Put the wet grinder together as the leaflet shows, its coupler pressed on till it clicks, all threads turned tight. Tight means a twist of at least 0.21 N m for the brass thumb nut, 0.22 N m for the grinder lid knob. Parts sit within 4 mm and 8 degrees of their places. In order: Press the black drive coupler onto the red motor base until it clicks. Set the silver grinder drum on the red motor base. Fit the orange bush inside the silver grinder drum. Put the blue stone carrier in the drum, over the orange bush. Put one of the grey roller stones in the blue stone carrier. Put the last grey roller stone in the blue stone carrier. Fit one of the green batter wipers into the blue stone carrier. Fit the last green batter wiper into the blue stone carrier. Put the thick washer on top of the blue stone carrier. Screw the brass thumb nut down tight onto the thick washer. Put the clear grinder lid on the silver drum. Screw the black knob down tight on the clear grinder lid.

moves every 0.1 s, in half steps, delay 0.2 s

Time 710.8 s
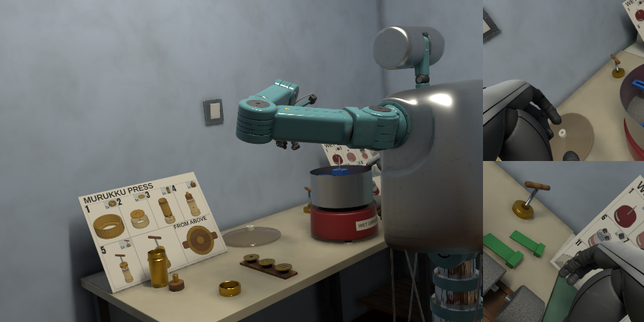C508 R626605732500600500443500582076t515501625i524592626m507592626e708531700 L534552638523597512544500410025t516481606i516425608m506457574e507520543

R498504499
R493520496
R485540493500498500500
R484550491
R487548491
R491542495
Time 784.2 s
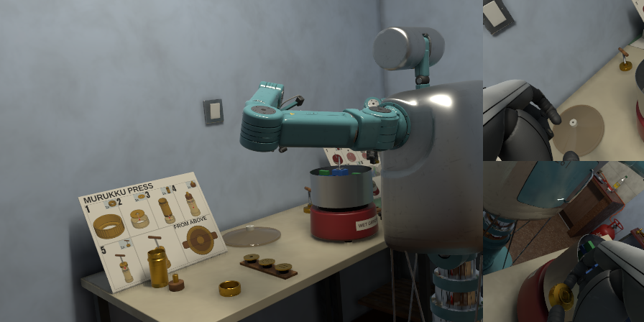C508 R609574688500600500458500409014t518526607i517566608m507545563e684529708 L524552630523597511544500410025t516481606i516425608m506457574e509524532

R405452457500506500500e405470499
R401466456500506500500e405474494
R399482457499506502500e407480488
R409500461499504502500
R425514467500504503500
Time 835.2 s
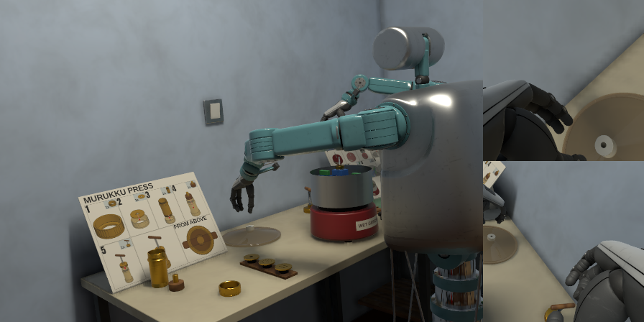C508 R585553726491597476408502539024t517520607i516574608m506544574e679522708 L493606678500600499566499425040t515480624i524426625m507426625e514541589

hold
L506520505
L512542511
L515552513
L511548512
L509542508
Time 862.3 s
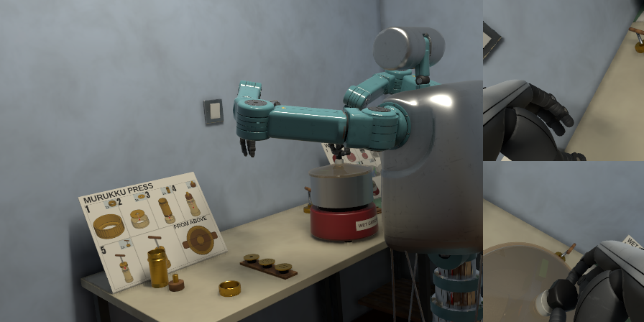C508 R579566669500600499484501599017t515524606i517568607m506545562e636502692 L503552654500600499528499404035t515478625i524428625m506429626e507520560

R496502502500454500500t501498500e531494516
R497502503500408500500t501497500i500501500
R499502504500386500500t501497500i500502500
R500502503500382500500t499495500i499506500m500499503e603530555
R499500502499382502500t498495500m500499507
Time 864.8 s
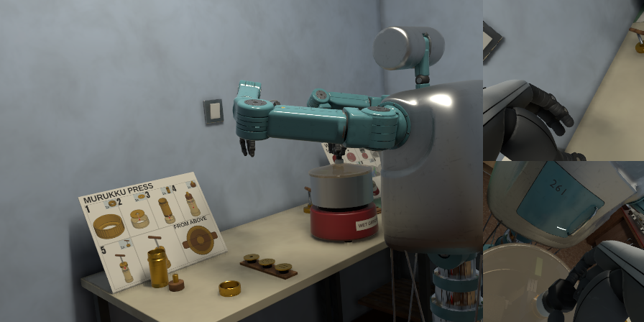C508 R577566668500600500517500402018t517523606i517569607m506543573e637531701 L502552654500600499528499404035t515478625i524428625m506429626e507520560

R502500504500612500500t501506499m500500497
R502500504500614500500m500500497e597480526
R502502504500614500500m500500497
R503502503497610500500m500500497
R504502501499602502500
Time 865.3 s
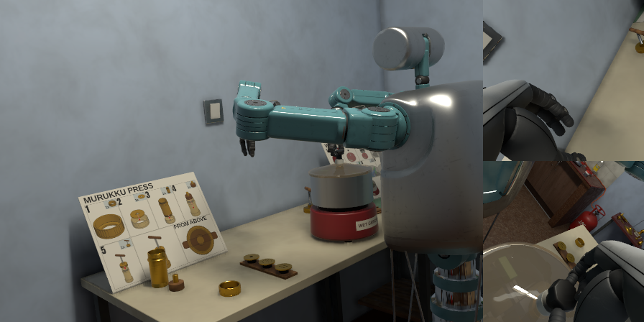C508 R577566670500600501431501428017t516524606i517568607m506543568e659527708 L502552654500600499528499404035t515478625i524428625m506429626e507521560

R504502498499598502500m500500497e528454495
R504502498500596500500
R503502497500598500500
R503502497500602500500m500501498
R503502497500608500500
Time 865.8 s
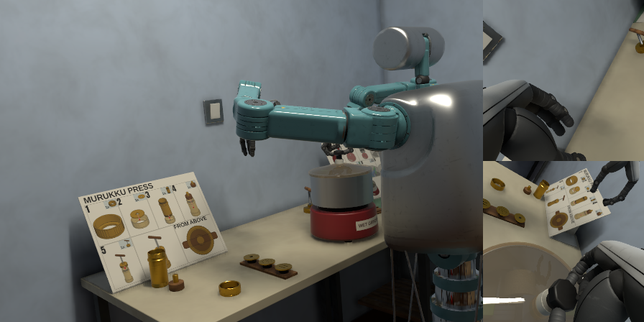C508 R578566670501600500400501508017t516524606i517568607m506543565e664516707 L503552654500600499528499404035t515478625i524428625m506429626e507520560

R501502496500612500500
R501502496503614500500
R500502494503614500500e393474452
R500502494501612498500i501494498m500501500e403450434
R498502496501580498500t501502499i500497499e436446442
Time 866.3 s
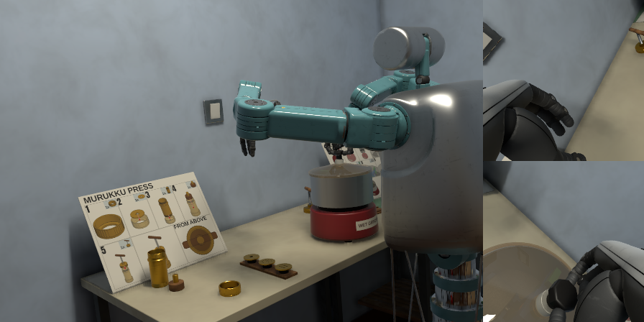C508 R579566669500600499451501587017t516524606i517568607m506544563e643509699 L503552654500600499528499404035t515478625i524428625m506429626e507520560

R497502497503538500500t500499500i500500501m500499500e471462464
R497502500501478498500t500498500i500501500m500499500
R497502503498422499500t500497500i500501500e560500531
R497502503498390499500t500497500i500502499
R500500503500382500500t500496500i500504499m500500501
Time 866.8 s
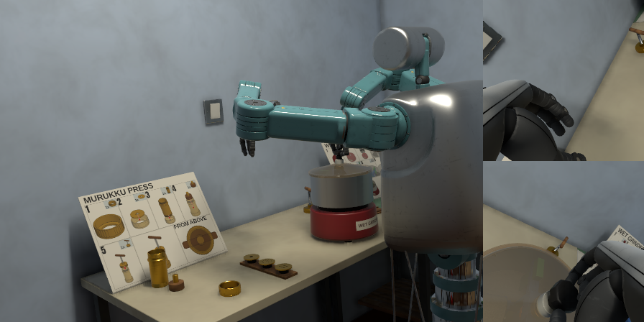C508 R578566669500600499461501592020t515522606i517571608m506544563e641501695 L502552654500600499528499404035t515478625i524428625m506429626e507520560

R499500502502384501500t500495500i499505500m500499505e601542548
R497500503500386503500t501497500m500499507
R496498502499392502500m500500508
R496498502499402502500m500500506
R497498500499408502500e524532513
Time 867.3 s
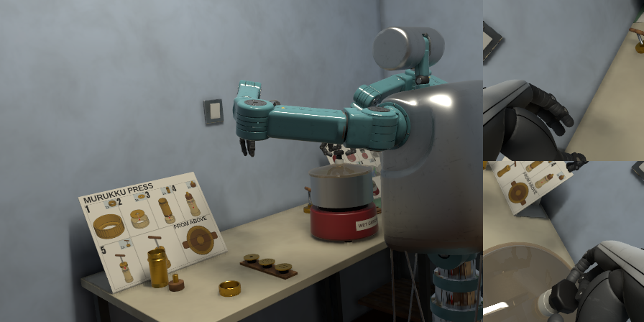C508 R578566670501600500401501516027t516518606i516576607m506543570e664511705 L502552654500600499528499404035t515478625i524428625m506429626e507520560

R497500500499410502500m500500502
R496500499502410501500m500501502e480568511
R496502499502402501500e455588509
R498502499500392500500m500500501
R500500497500384500500
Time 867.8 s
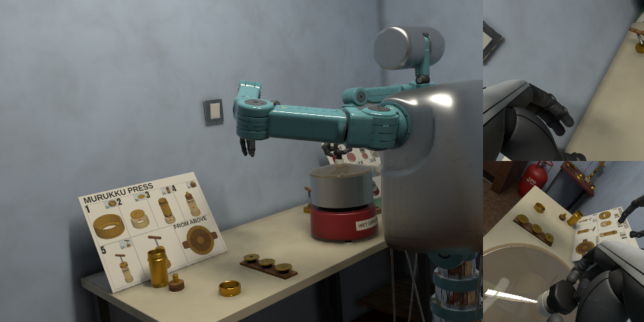C508 R577566669500600500421500439027t516518606i516576607m506544574e662526708 L502552654500600499528499404035t515478625i524428625m506429626e507520560

R500500494500382500500
R498500496502382501500t501505500i501495500
R498500496502382501500e395498456
R500500497503406500500i501495500
R501500498504450498500i500495500
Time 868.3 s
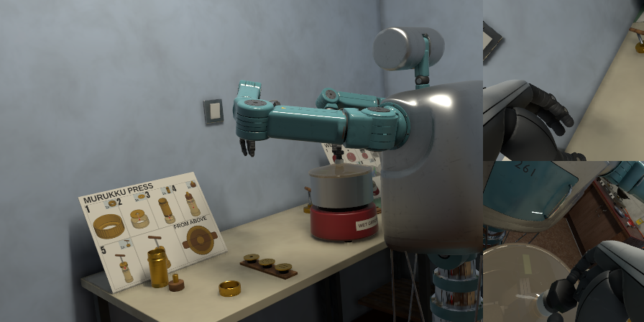C508 R577566669499600498512498401022t516521606i517572607m506543574e639532702 L502552654500600499528499404035t515478625i524428625m506429626e507520560

Rt500501500i500495500
Rt500501500i499500500
Rt500499500i501498499m500500499
R499502502500508500500t500502499i501496498m500500497
R500502503500546500500t500504498i501493497
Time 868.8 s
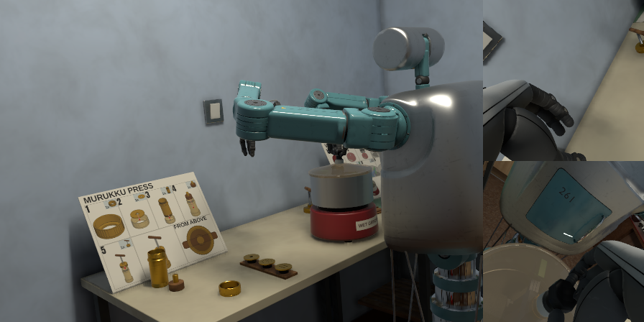C508 R577566668500600500533500406019t517522607i517570608m506543574e633531699 L502552654500600499528499404035t515478625i524428625m506429626e507520560

R500500506500590500500m500500497e576500537
R500500506500614500500t501506499i501492498m500500497
R502500504500618500500m500500497
R502500504500618500500m500500497e598482527
R503500503499618502500m500500497
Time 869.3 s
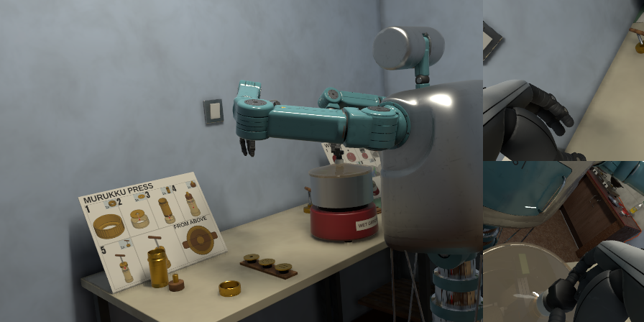C508 R577566669500600501462501407017t516524606i517568607m506543569e651531706 L503552654500600499528499404035t515478625i524428625m506429626e507520560

R504502501499612502500m500500497e570458508
R504502501499604502500m500500497
R504502498499600502500
R504502498499598502500t501505498m500501498e500478497
R503502497499600502500
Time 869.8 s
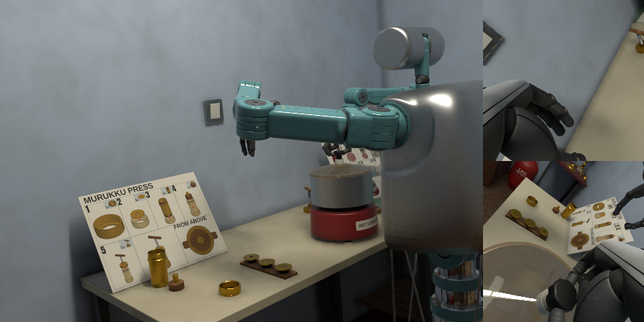C508 R578566670501600500402501478017t516524607i517568607m506543565e666522708 L502552654500600499528499404035t515478625i524428625m506429626e507520560

R503502497500608500500
R502502494500616500500m500501499
R501502496502618501500e398460464
R500502494502618501500e393456452 Le500500500
R500502494501618498500e398434435
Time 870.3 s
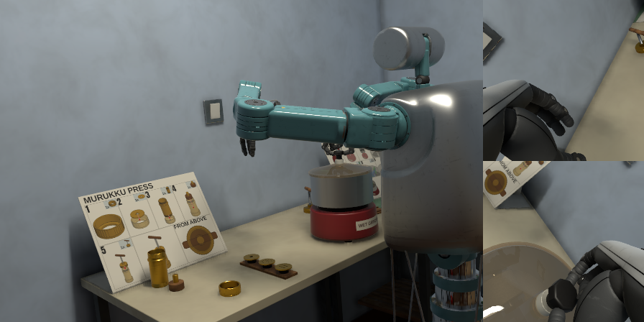C508 R579566670500600499426501568018t516524606i517568607m506545563e651515704 L503552654500600499528499404035t515478625i524428625m506429626e507520560

R500502494501606498500t501503499i501495499e417424428
R498500496503570500500t500501500i500499500
R496500499503518500500t500499500i500501500e486480483
R496502502500454500500t500498500
R497502503500406500500t501497500i500501500e574508543
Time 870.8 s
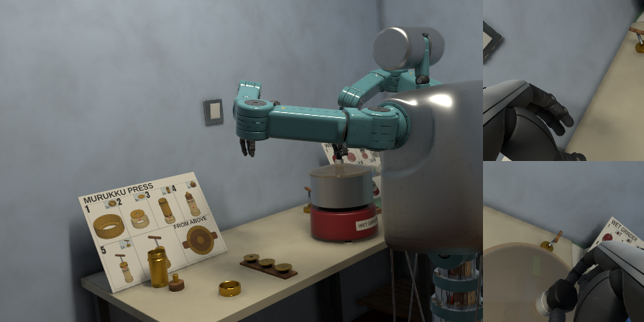C508 R579566669500600500487500599019t515524607i517570608m506545563e635502692 L502552654500600499528499404035t515478625i524428625m506429626e507520560

R497502503500386500500t500497500i500502500
R499500502500382500500t498495500i499506500m500499503e604530551
R499498502499382502500t499495500m500499506
R497498500499384502500t501498500m500498508
R496500502499394502500m500499507e568536522
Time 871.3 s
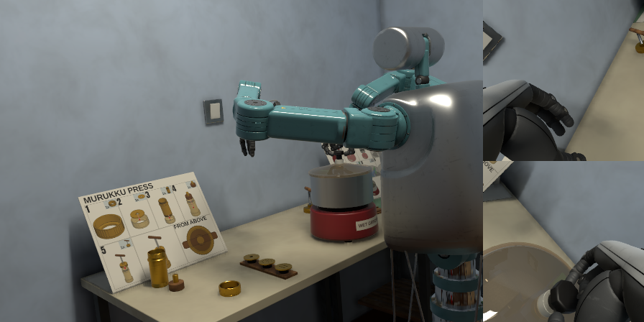C508 R578566669501600500412501548027t515518607i516575608m506544566e657508703 L502552654500600499528500404035t515478625i524428625m506429626e507520560

R496500502499402502500m500500505 Le501494496
R497498500499406502500
R496498499499408502500m500500502e497556513
R496502499499406502500m500500501e468586512
R496502499500396500500
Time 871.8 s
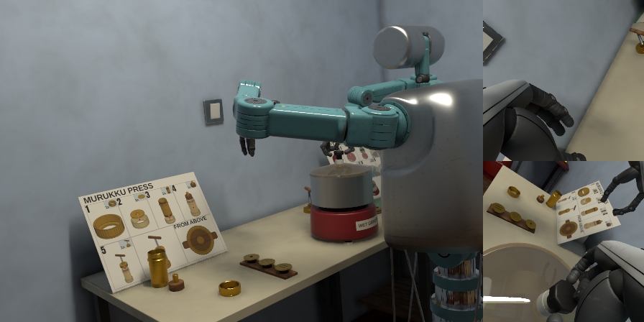C508 R578566669500600500407500463027t516518607i516576608m506544574e666518707 L503552654500600499528500404035t515478625i524428625m506429626e507520560

R498500499502388501500t500504500i500496500
R500500494502382501500t501505500i501495500
R498500496499392502500i501495500
R497500497500432500500t500503500i500495500
Ri501495500
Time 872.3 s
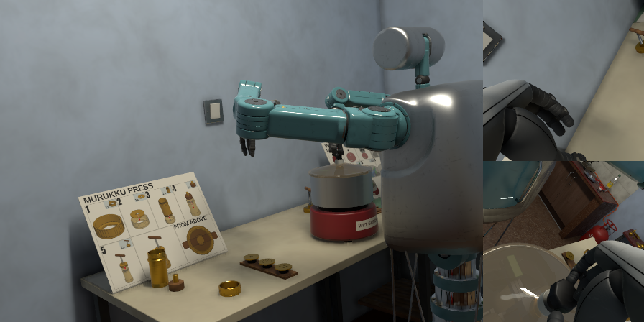C508 R577566669500600499477499403021t517522607i517572608m506544574e647531705 L502552654500600499528499404035t515478625i524428625m506429626e507520560

R503500500503496500500t499496500i500495500
Rt499498499i500498499
R500500500500500500500t500502499i500496498m500500498
R500500503500528500500t501506499i501494497m500500497
R502500504500572500500t501506499m500500497e564490521
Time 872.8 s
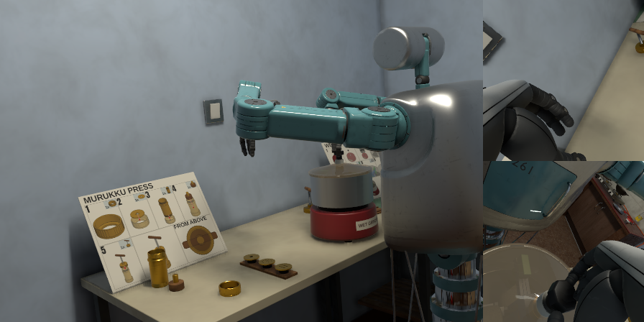C508 R577566669500600500488500401020t516521606i517569608m506544574e644531704 L502552654500600499528499404035t515478625i524428625m506429626e507520560

R503500505500602500500t501507498i501492497m500500497
R505500504500612500500m500500497
R503500503500608500500m500500497
R504500501499604502500m500500497e554456502
R506500500499600502500m500500497
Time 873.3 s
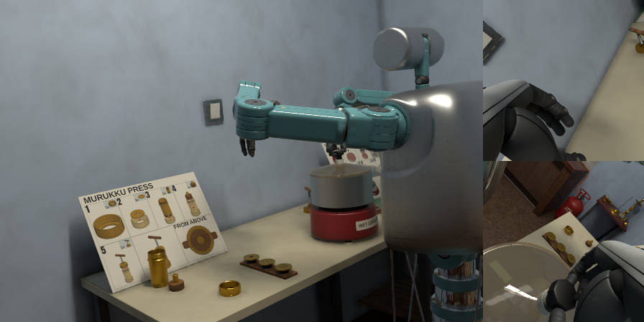C508 R577566670501600500420501439017t516524606i517568607m506544569e662527708 L502552654500600499528499404035t515478625i524428625m506429626e507520560

R504502498499598502500m500500497
R503502497500598500500e484482497
R504502495500604500500m500500497
R503502497502610501500
R501500496502612501500
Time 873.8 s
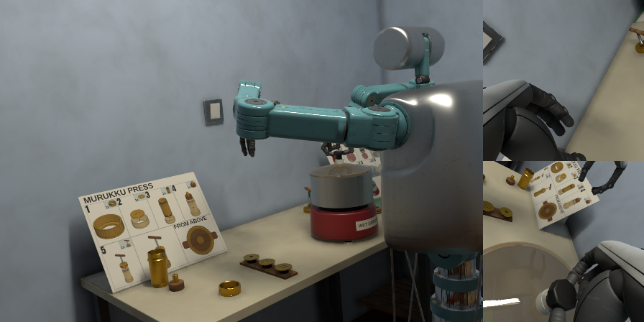C508 R578566670501600499403501524017t516524606i517568607m506544565e662519707 L503552654500600499528499404035t515478625i524428625m506429626e507520560

R500500494502612501500m500501499e399456460 Le500498500
R500502494501614498500e396450446
R500500494501608498500t501504499i501494498e409436437
R498500496503572500500t500501500i500498500e441448449
R497500497503528500500t500499500i500501500m500499501e480464474
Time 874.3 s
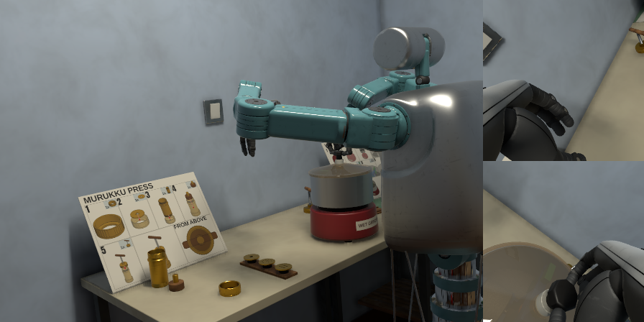C508 R579566669500600499466501594017t515524606i517568607m506545563e639507697 L503552654500600499528499404035t515478625i524428625m506429626e507520560

R497502500500466500500t501498500
R495502503500414500500t501497499i500501499e571506538
R497502503500388500500t501497500i500501500
R500500503500384500500t499495500i499506500m500500501
R499500502499386502500t499495500m500500506e598542540
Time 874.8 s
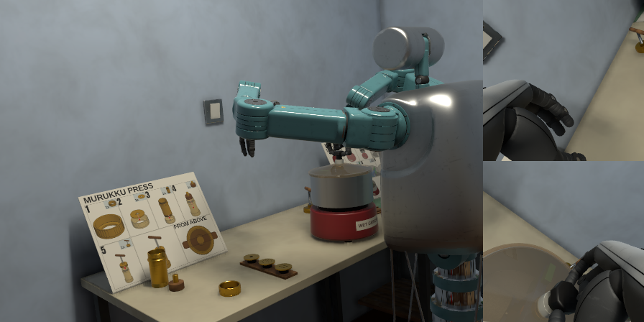C508 R578566669500600500435501576021t516521606i517571607m506544563e648505700 L502552654500600499528499404035t515478625i524428625m506429626e507520560

R497500500499390502500t500497500m500499507
R497500500499396502500i500501500m500499507
R496500502499402502500t501500500m500500505
R496500502499404502500m500501504
R494498500500406503500e491558511
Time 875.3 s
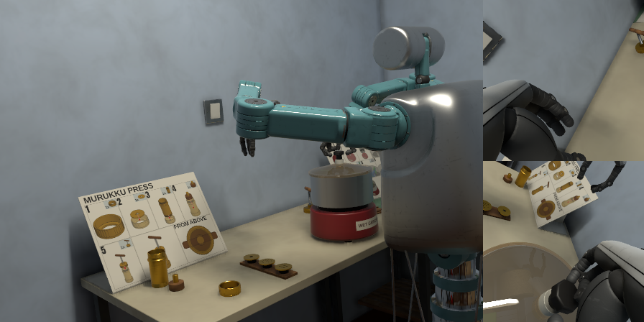C508 R578566669501600500400501491027t516517606i516576608m506543572e666516707 L503552654500600499528499404035t515478625i524428625m506429626e507520560

R496500499500404503500e467580508
R498502499500398500500
R500502497500388500500t500501500i500498500
R498500496502382501500t501505500i501495500
R497500495502384501500
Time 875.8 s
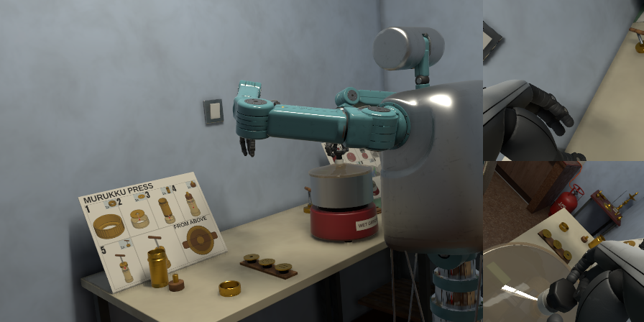C508 R577566670500600500444500417027t516517606i516575608m506544574e656531707 L503552654500600499528499404035t515478625i524428625m506429626e507520560

R498500496500420500500t501504500i501495500
R500500497500464500500t500502500i500495500
Rt500502500i500495500
Rt499498500i500499500
Rt500501499i501497498m500500499
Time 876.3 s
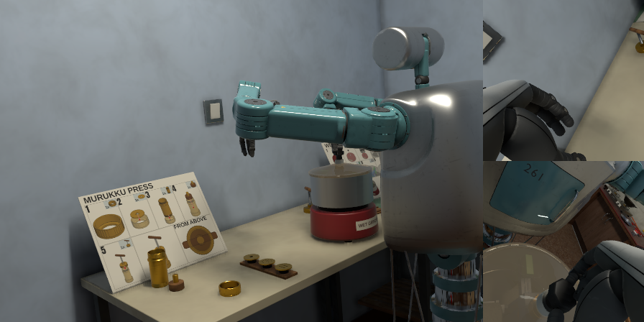C508 R577566669499600499499499400019t517522607i517569608m506544574e642533703 L503552654500600499528499404035t515478625i524428625m506429626e507520560

R500502503501516498500t500504498i501495497m500500497
R502502504501558498500t500505498i501494497
R502500504501594498500t501505499i501492498m500500497e584488528
R503500505500610500500t501505499m500500497
R503500503500612500500m500500497
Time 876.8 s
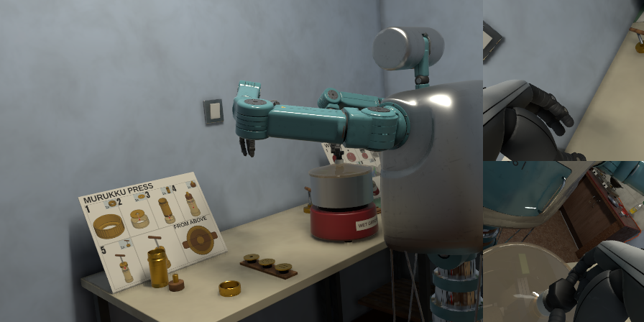C508 R577566669500600500464500407017t516523606i517568607m506544571e650532706 L502552654500600499528499404035t515478625i524428625m506429626e507520560

R504500501499608502500m500500497
R504500501499604502500m500500497
R504502498499600502500e528456498
R504502498500598500500t501505498m500500497
R504502498500602500500e478474494
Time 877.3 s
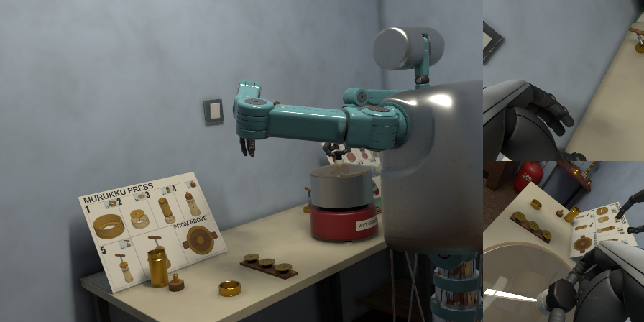C508 R578566670500600500403500474017t516524606i517568608m506544567e665524708 L502552654500600499528499404035t515478625i524428625m506429626e507520560

R503502497500606500500
R501502496502610501500m500501498
R501502496502612501500
R501502496502612501500e398464459
R500502494500610500500i501493498e401442446 Le500496497
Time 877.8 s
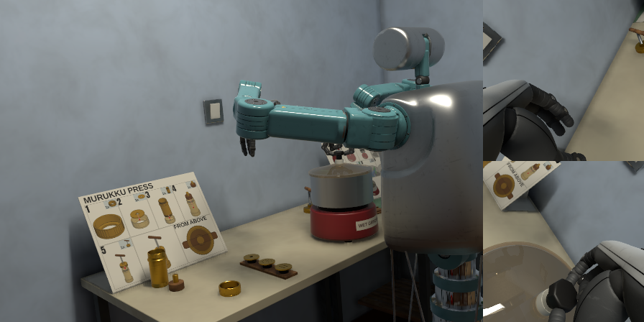C508 R579566670500600499422501562017t516524606i517568608m506545563e652517705 L503552654500600499528499404035t515478625i524428625m506429626e507520560

R498502496501584498500t501502499i501497499e430438450
R497502497503544500500t500499500i500499500e462456464
R496500499500484500500i500501500
R496502502500428500500t501498500i500501500
R497502503500394500500t501497500i500502500e594526547
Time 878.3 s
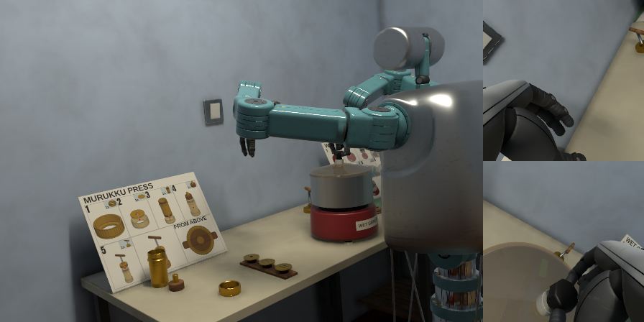C508 R579566669500600499462500593019t515523606i517570608m506545563e640506697 L502552654500600499528499404035t515478625i524428625m506429626e507520560

R499500502500384500500t500496500i500503500
R497500500500386500500t498494500i499506499m500499505e595536535
R496500502500390503500t499497500m500500506
R496500502499396502500t500499500i499503500m500500506
R496498502499402502500m500500506
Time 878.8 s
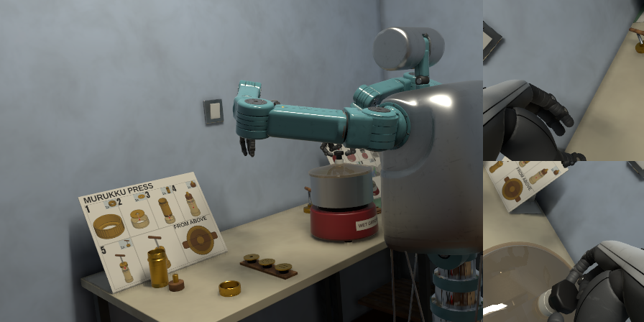C508 R578566669501600500402501522027t515517607i516575607m506544567e662515706 L502552654500600499528499404035t515478625i524428625m506429626e507520560

R497498500499406502500m500499505
R497500500499404502500m500499504e483558507
R497500500499398502500
R497502497500392500500
R498500496502386501500i500499500
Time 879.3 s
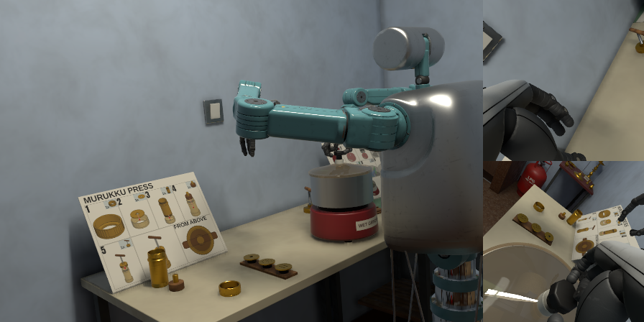C508 R577566670500600499420500439027t516518606i516576608m506543574e662527708 L503552654500600499528500404035t515478625i524428625m506429626e507520560

R498500496502384501500t501505500i501495500
R498500496502382501500
R498500496500410500500i501495500
R500500497500456500500i501495500
Ri500495500
